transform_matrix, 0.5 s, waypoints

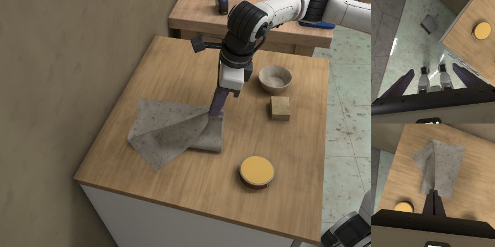R 504 -455 108, 19 -12 -97, -56 -83 -1, 2. L 371 -31 179, 0 0 -100, 0 -100 0, 128. Camera 799 13 730, -26 -58 -77, -88 47 -6
right matrix: 0.805 -0.562 0.189 0.504 -0.549 -0.827 -0.122 -0.455 0.225 -0.005 -0.974 0.108; gripper: 0.002
left matrix: 1.000 0.000 -0.001 0.371 0.000 -1.000 -0.001 -0.031 -0.001 0.001 -1.000 0.179; gripper: 0.128

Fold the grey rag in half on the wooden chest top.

right matrix: 0.834 -0.524 0.174 0.466 -0.513 -0.851 -0.111 -0.502 0.206 0.003 -0.979 0.039; gripper: 0.005
left matrix: 1.000 0.000 0.000 0.371 0.000 -1.000 -0.001 -0.031 0.000 0.001 -1.000 0.179
